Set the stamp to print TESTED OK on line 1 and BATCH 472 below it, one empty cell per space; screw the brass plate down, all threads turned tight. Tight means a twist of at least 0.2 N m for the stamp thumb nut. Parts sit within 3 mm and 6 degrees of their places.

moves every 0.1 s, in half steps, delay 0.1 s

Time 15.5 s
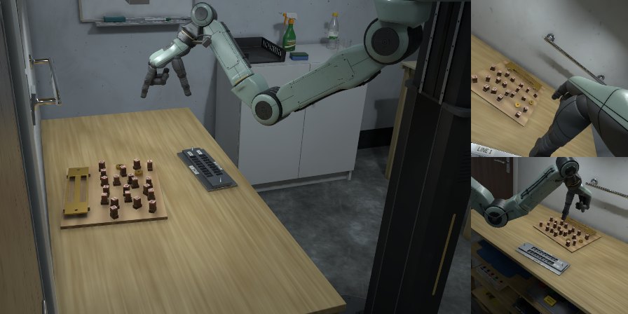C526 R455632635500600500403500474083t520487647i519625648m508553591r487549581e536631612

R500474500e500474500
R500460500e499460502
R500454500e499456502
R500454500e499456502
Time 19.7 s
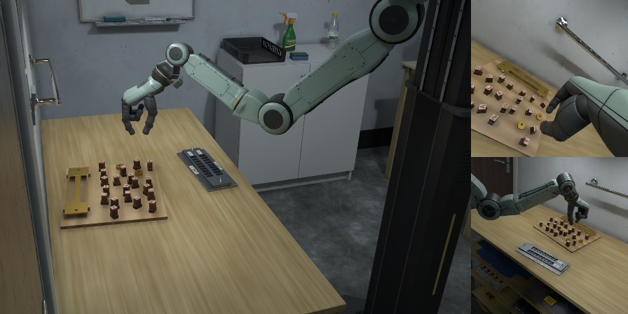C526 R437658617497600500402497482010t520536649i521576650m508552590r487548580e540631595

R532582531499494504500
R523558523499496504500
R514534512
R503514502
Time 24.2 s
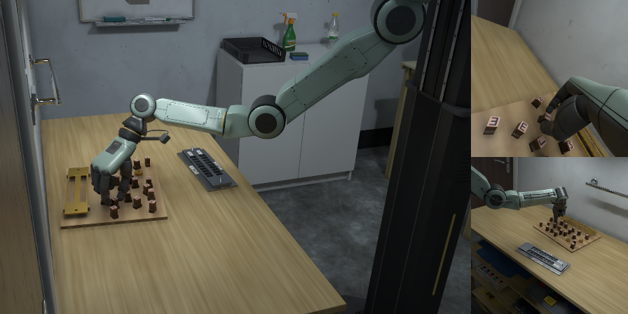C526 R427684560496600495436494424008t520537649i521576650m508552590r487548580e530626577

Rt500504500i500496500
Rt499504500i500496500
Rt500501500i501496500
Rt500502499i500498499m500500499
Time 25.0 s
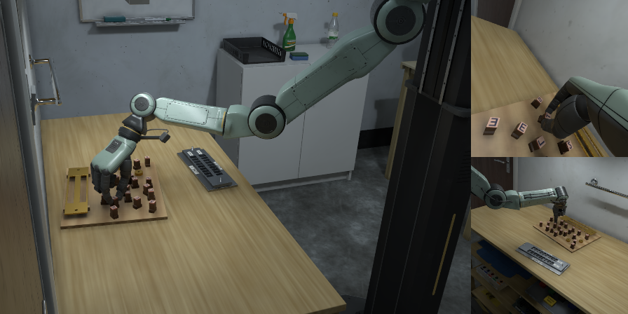C526 R427682560496600495436494424001t520541648i521571650m508552587r487548576e530626577

R519464525500530500500i501493498m500500496r500500497
R528470538500540500500m500500496r500500497
R532476545500548500500m500500496r500501497
R539486557501560498500m500500496r500501497
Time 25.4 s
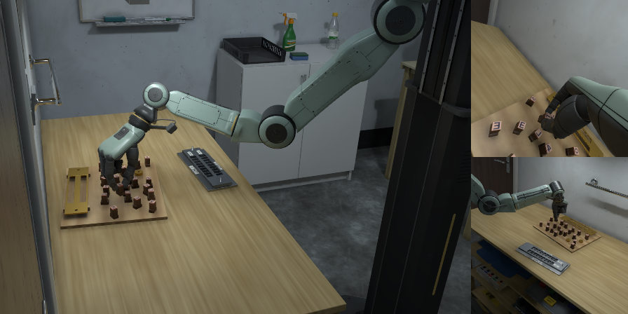C526 R431674566495600496420494441001t520541648i521571650m508552582r487548573e538633577

R545494566501570498500
R547498570500576500500m500500497r500501497
R550500574500580500500
R550500574501582498500m500501498r500501498
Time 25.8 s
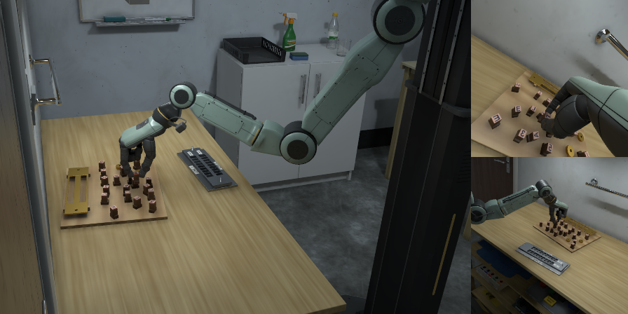C526 R441673581494600499401494490001t520541648i521571650m508552578r487550569e553644576

R548502573503584499500
R547506574503584499500m500501499r500502499
R550512576502582497500
R551520579502582497500
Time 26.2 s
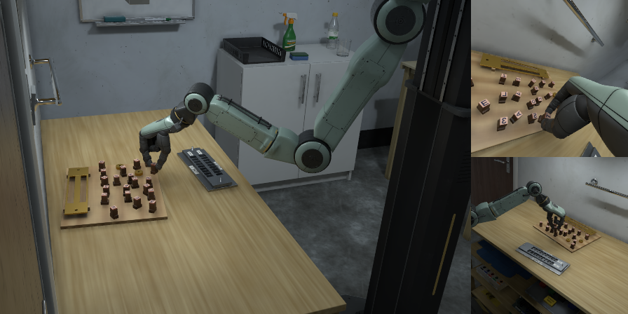C526 R452674597494600502414494551002t520541648i521571650m508554576r487551568e563649573

R547532574503578499500
R531548547503558499500
R513554520502536497500
R504540505502516497500
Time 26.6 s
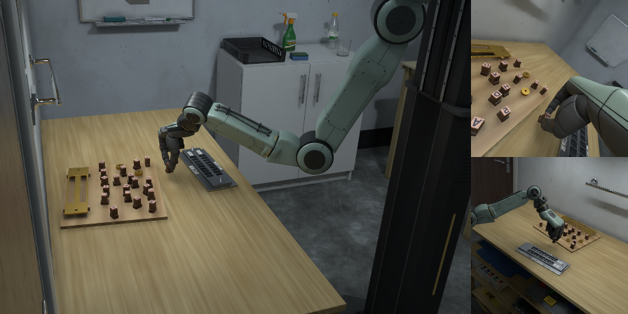C526 R460682610496600504449494586002t520541648i521571650m508554576r487552568e564649573

R500522500
R502512501
hold
R500502500
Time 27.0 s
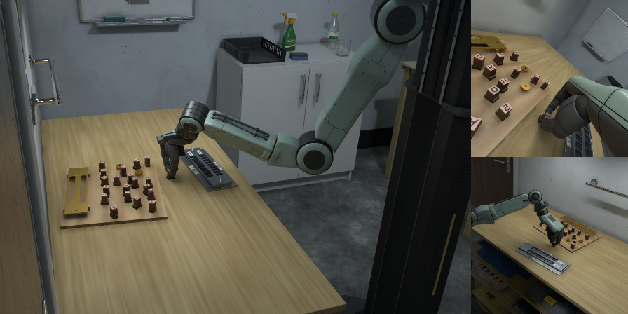C526 R461686611497600505452494588002t520541648i521571650m508554576r487552568e564649572

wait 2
Ri501494498
Rt501503499i501497499
Rt500499500i500501500
hold
Rt500499500
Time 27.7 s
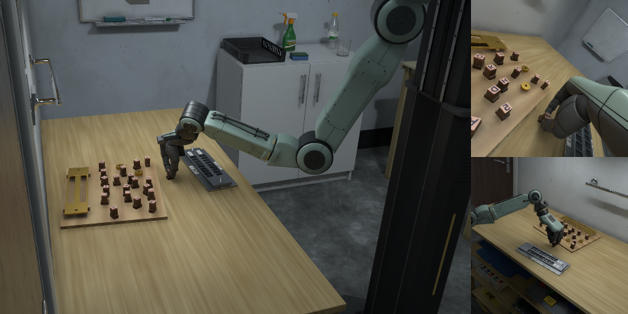C526 R461686611497600505452494588004t520540648i522572650m508554576r487552568e564649572

Rt500499500i500501500
Rt500498500i500502500
Rt500497500i499504500
Ri499503500m500500502r500499502
Rt500498500r500498506
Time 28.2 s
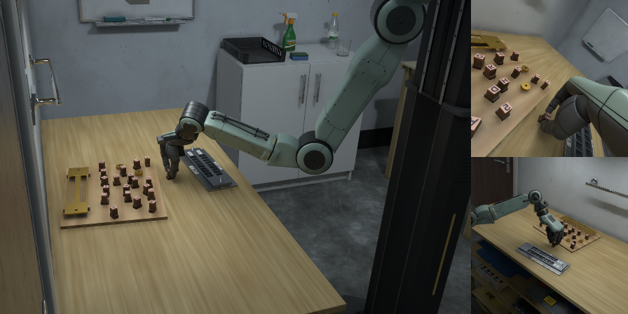C526 R460686611498600505452494588008t519537649i521575650m508554576r487552568e564649572

Ri500501500m500499508
R500488500t500499500m500499505r500499506
R500470500m499499509r500499506
R500462500500488500500r500498505
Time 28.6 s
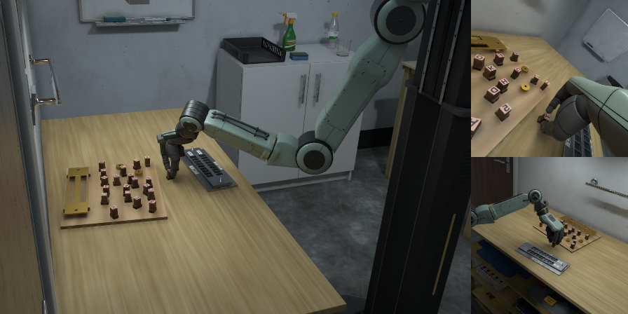C526 R461685611497600506452494588009t519536648i521577650m508552583r487550575e564649572

R500468500500466500500m500500506r500499504
R502476501500448500500
R501482503500438500500r500500501
R501486503500436500500
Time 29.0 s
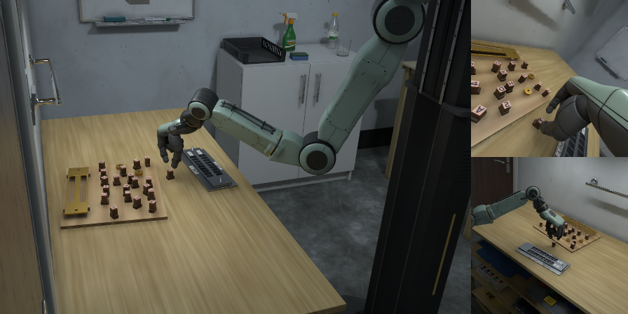C526 R461678611496600505429494570009t519536648i521577650m508552589r487549579e566650574

R499486504499436502500
R499488504497436501500
R498490506498434499500
R496492509500434500500
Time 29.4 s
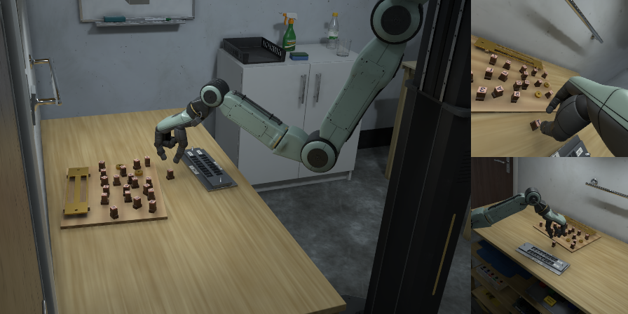C526 R460675611495600502404494528010t519536648i521577650m508552589r487549580e569651578

R496496514499434502500
R496504514497434501500
R497510512498434499500
R498512506498442499500
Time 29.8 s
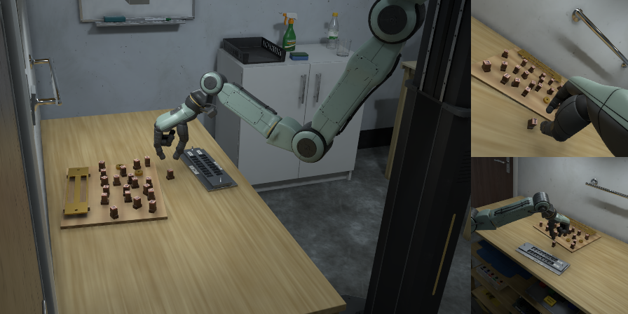C526 R459675614494600500403494478010t519536648i521577650m508552589r487549580e564648587

R498512503500456500500
R499510502500470500500
R501508498
hold
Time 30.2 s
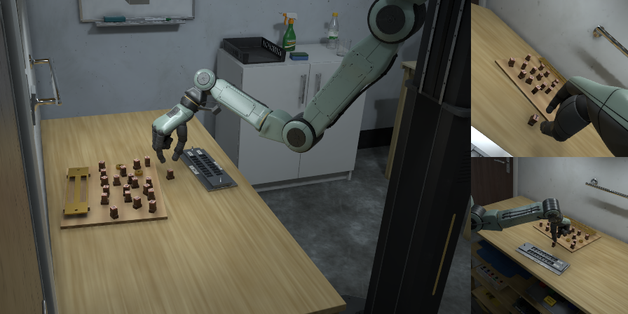C526 R459677615494600498413494450010t519536648i521577650m508552589r487549580e558643593

R501504498
hold
R500500500
hold
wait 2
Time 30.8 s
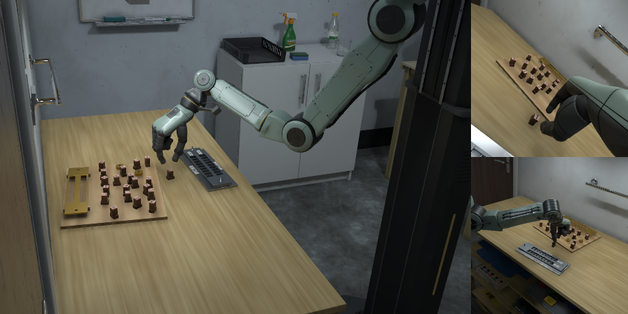C526 R459678614495600498413494451010t519536648i521577650m508552589r487549580e558643593

R504504486
R508512474
R506520480
R502522494
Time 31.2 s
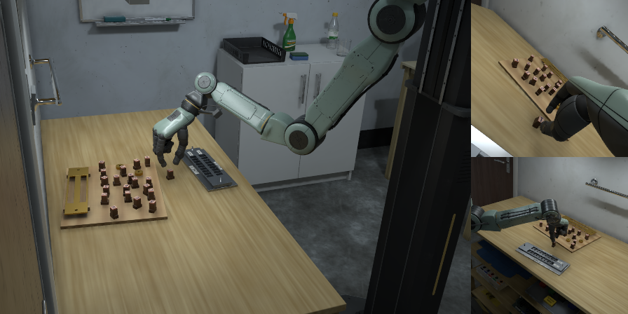C526 R460680611495600498413494451010t519536648i521577650m508552589r487549580e560644592

R500526500
R500524500
R500518500
R500510500
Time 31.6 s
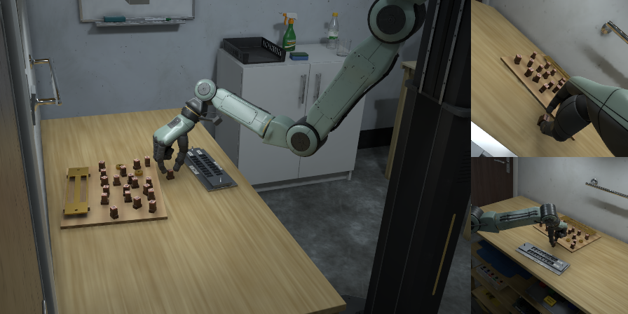C526 R460685611495600497413494451010t519536648i521577650m508552589r487549580e561645591

hold
hold
hold
R500500500t500503500i500497500
Rt500504500i500496500
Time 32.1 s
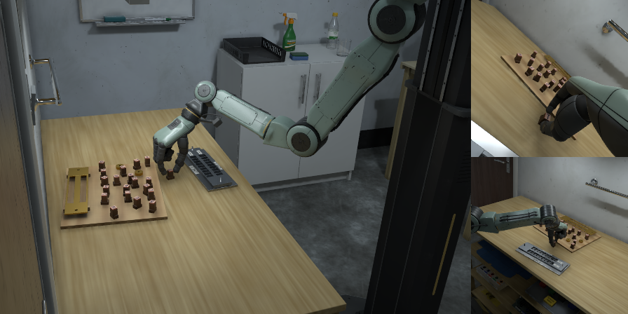C526 R460686611495600498413494451010t519536648i521577650m508552589r487549580e561645590

Rt500504500i500496500
Rt500504500i500495500
Rt500504500i501495500
Rt500501500i500497500
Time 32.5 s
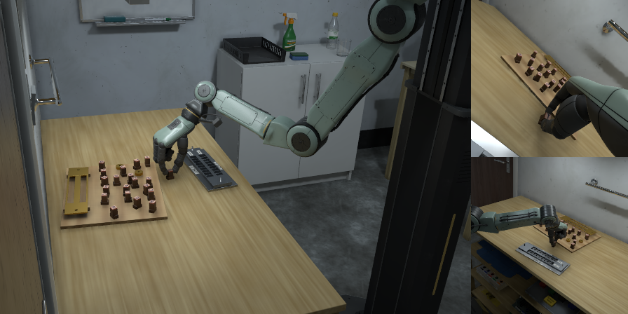C526 R460686611495600498413494451003t519540649i521572650m508552589r487549580e561645590

Rt500503499i500497499r500500499
Rt501507498i501493498m500500496r500500496
R500490500497500501500
R502470501t501508498i501492498r500500496
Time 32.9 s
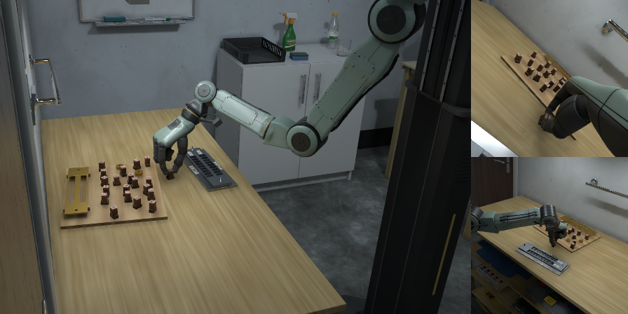C526 R460686611495600497413494451002t519541649i521571650m508552587r487549577e561645591

R507450514494502501500t501508498m500500496r500500497
R518436538492506502500m500500496r500500497
R532446567489508502500m500500496r500500497
R547468591487510501500m500500496r500501497
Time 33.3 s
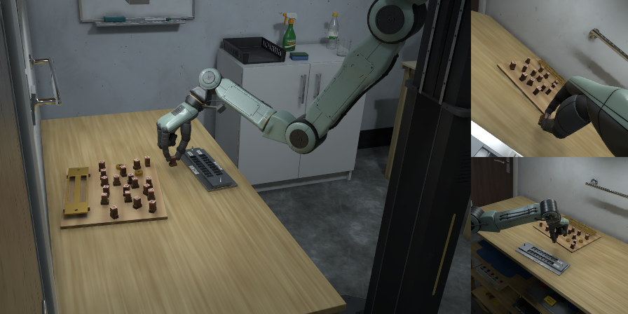C526 R463674616493599493412490454001t520541649i521570650m508552582r487549573e560644593

R555490606486512500500
R555508606487514501500m500500496r500501497
R545524585489510502500
R526540551492506502500
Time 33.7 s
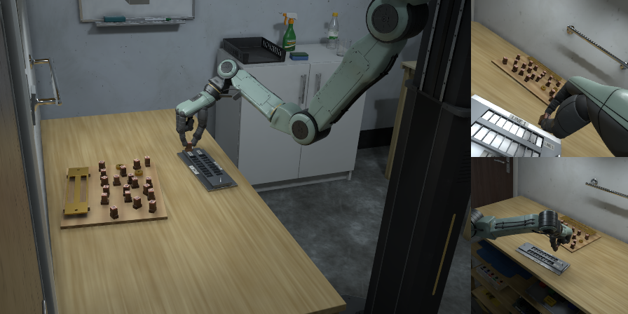C526 R474673638490598483408485463002t519541649i521570650m508553578r487550570e564642604

R511540524m500501498r500501498
R503526507500502500500
R500510500
hold
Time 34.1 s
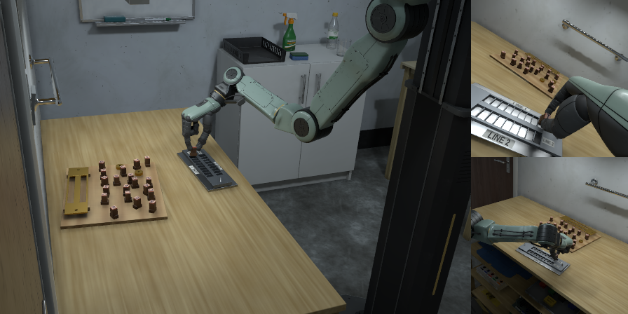C526 R476680643489597480408483466002t519541649i521570650m508554576r487551568e566642607

R500500500500500500500
hold
hold
hold
hold
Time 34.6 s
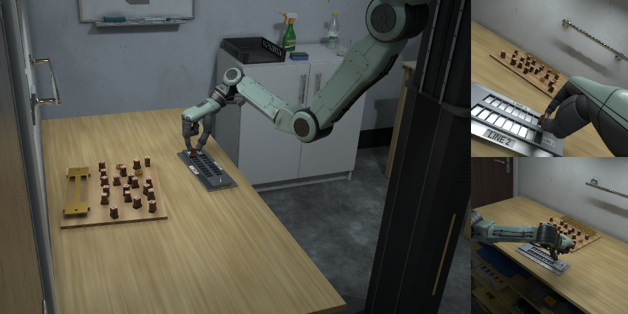C526 R476680643489597480408483466002t519541649i521570650m508554576r487551567e566642607

hold
R499500502502492501500
R497502505501486503500
R498504503501490503500
R500506500500496500500
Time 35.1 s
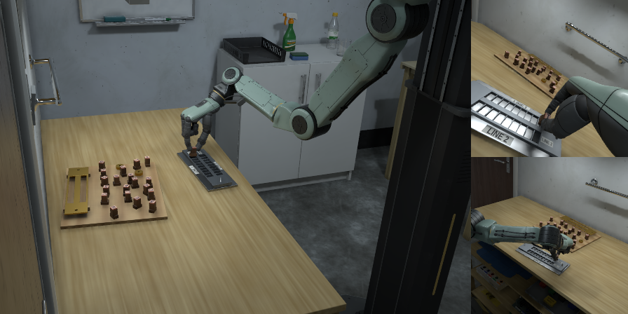C526 R476681644489597480410482460002t519541649i521570650m508554576r487551567e565640608

R503504499
R502502501
R500502500504500493500
R497502498506498487500
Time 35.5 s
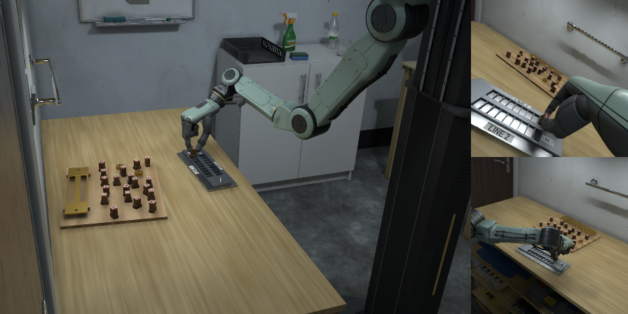C526 R476682644490598480410483459002t520541649i521570650m508554576r487551567e565640609

R494504498507498486500
R494504498506500487500
R494502501503500492500
R496500502502500497500
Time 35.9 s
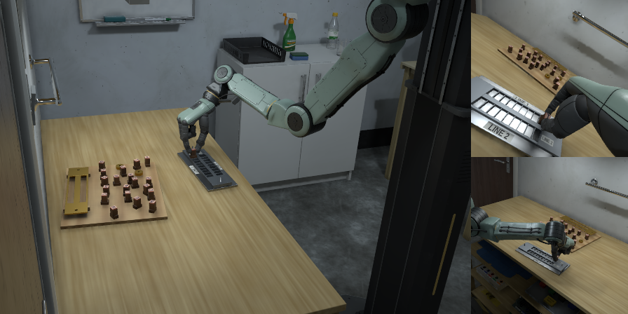C526 R475682643500599485410493458002t520541649i521570651m508554576r487551567e561638609

R500502500508500503500
R502502494514500507500
R502504489516500508500
R503506488516500508500
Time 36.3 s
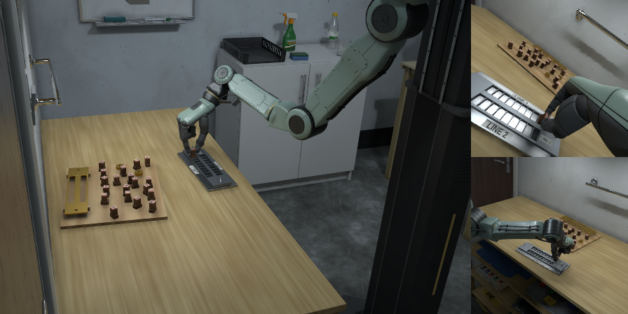C526 R475683644497600492410494457002t520541649i521570650m508554576r487551567e562640607

hold
hold
hold
hold
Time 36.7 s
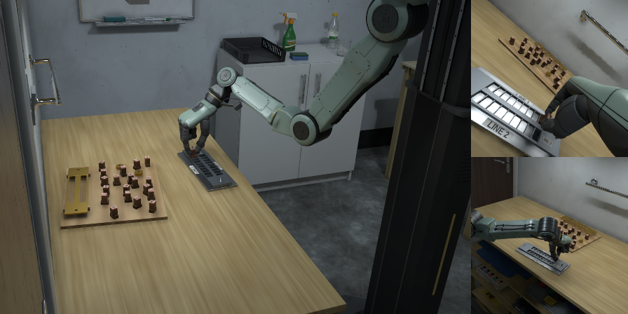C526 R476683643495600498410494457002t519541649i521570650m508554576r487551567e565643603

R501494498
R500488500497500501500
R501480506482500505500
R504476512467498510500
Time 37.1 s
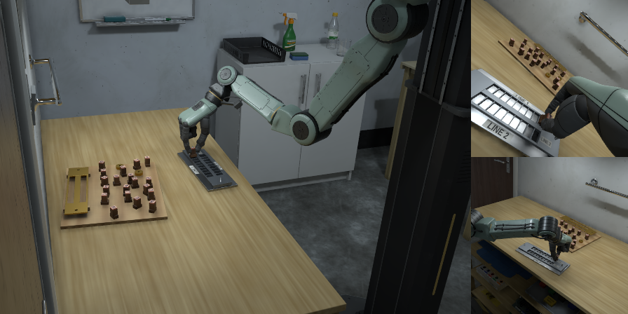C526 R476681642494600495410492457002t519541649i521570651m508554576r487551567e565643604

R504484512473498508500
R503494507
hold
hold
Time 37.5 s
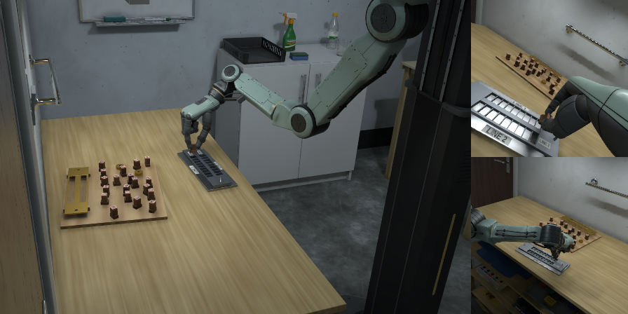C526 R476678644490597480411482458002t519541649i521570651m508554576r487551567e564640609

hold
hold
hold
hold
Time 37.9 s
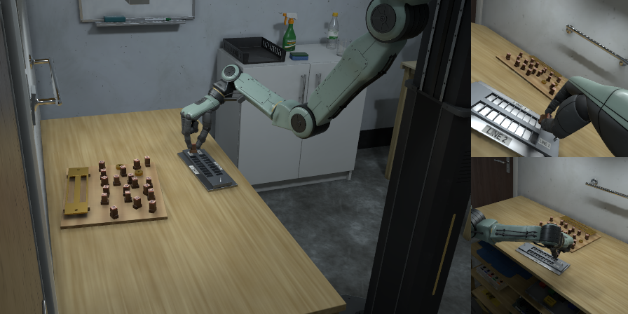C526 R476678644490597480411482458002t519541649i521570651m508554576r487551567e564640609

hold
hold
R499482497504502501500
R496462495509502501500
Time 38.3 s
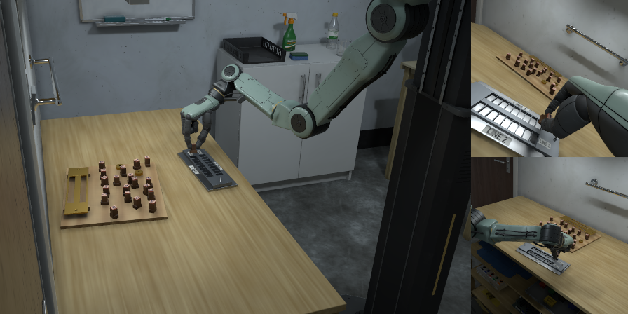C526 R476678644490598480411482459002t519541649i521570651m508554576r487551567e564640609

R478452478514502500500
R457454460519502501500
R439474440523504501500
R430504432523504501500
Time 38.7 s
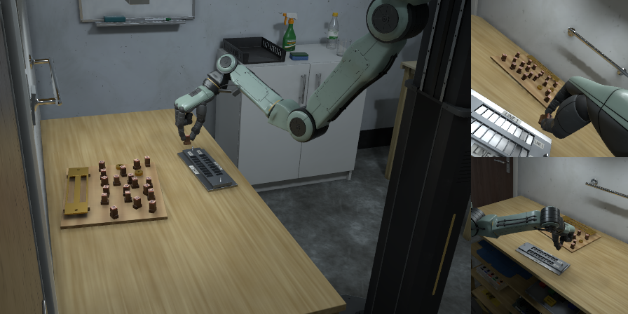C526 R470669638489599493410487458002t519541649i521570651m508554576r487551567e563641605

R436542438523504501500
R451568455523504501500
R473572475519504503500
R492564490515502503500
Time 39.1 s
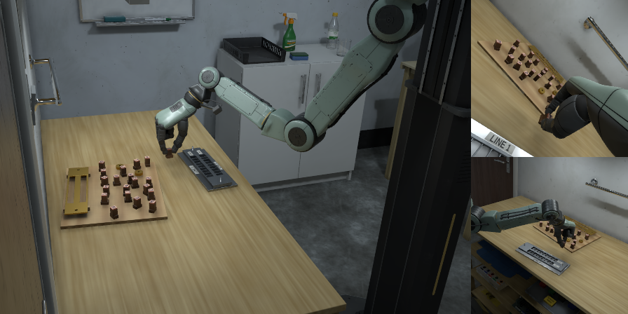C526 R457679627489599510409494459002t519541649i521570651m508554576r487551567e560643595

R501542496511500502500
R501522498
R500510500
R500508500
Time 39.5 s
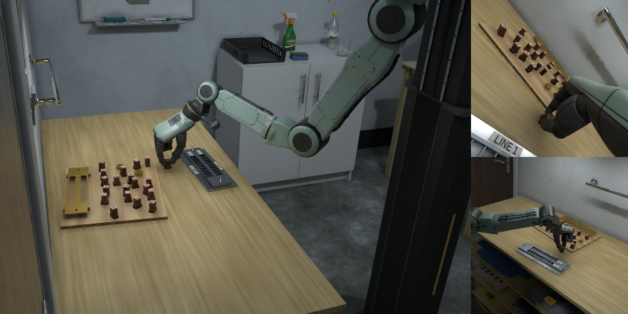C526 R457686626488598517409495460002t519541649i521570651m508554576r487551567e562646591

hold
hold
hold
Rt501504499i501496499
Rt500499500i500499500
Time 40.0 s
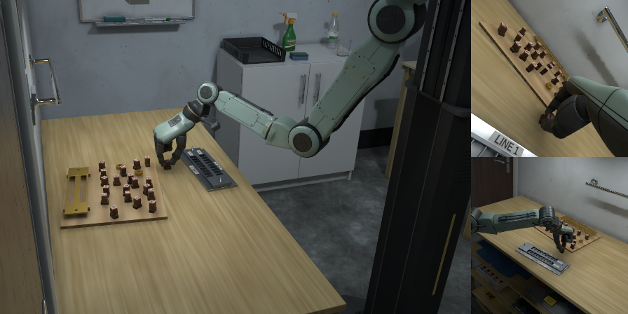C526 R457687626488598516409495460002t519541649i521570651m508554576r487551567e562646591

Ri500501500
Rt500499500
Ri500501500
Rt500499500i499501500
Rt500495500i499506500m500500501r500500501
Rt500494500m500500502r500498506
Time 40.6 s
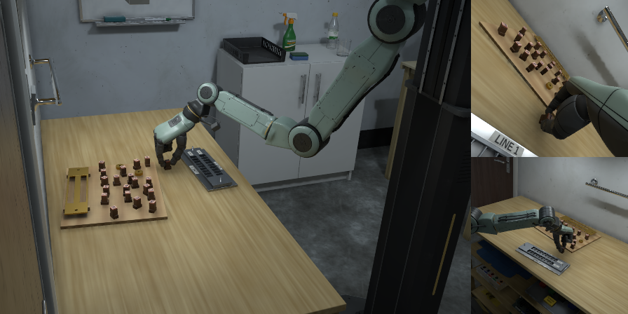C526 R457687626488598516409495460005t519539649i521572651m508554576r487551567e562646591

Rt500497500m500499509r500497507
Ri500501500m500499506r500498508
R500492500498500499500t500501500m500497506r500500506
R500478500494500498500i500499499m499498505r500500505
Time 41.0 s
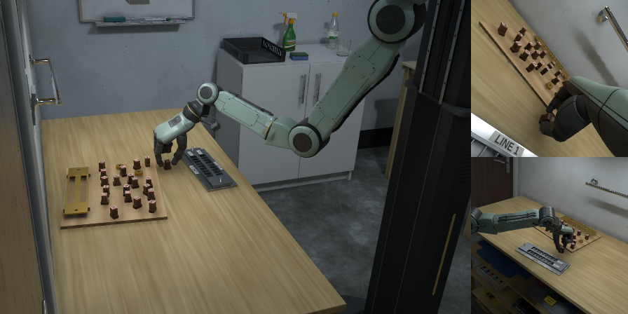C526 R457687626488598516409495460011t519535649i520578651m509552583r487548576e562646591

R499464504488500497500
R498450511483500493500
R498466511479502491500m500501502
R496506507481502492500
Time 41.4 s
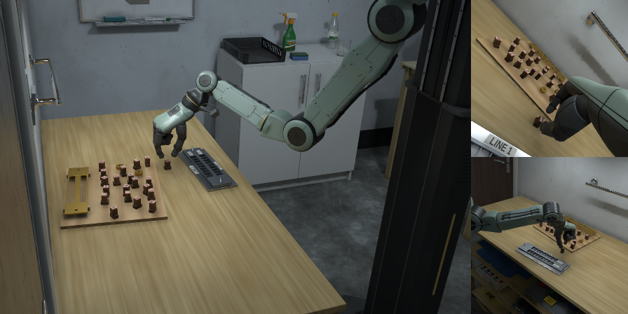C526 R456678627491599507408494460009t519535649i521577650m508550587r487548579e559643595

R498526503488500497500
R499518502494500498500m500501501
Rm500501501
hold
